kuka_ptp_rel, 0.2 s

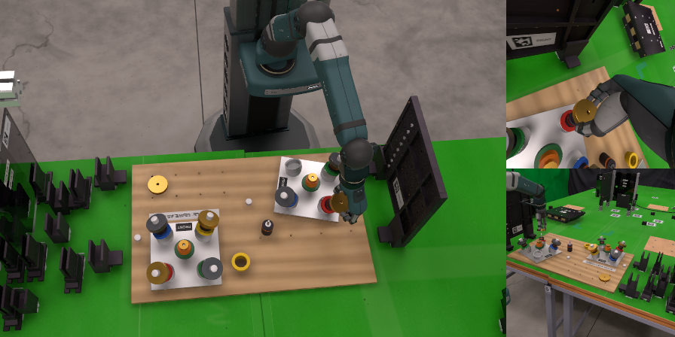R joints -4 29 81 57 -14, 620 42 127, -37 -17 -91, 88 25 -40, 48, tips 15 15 124, 21 78 125, 4 78 125. Torso joints 486. Base. Camera 1157 -405 1448, -46 15 -88, 22 97 6

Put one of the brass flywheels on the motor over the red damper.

PTP_REL {A1 -0.05, A2 -0.05, A3 0.30, A4 -0.25, A5 0.05}
GRIP(33.3)
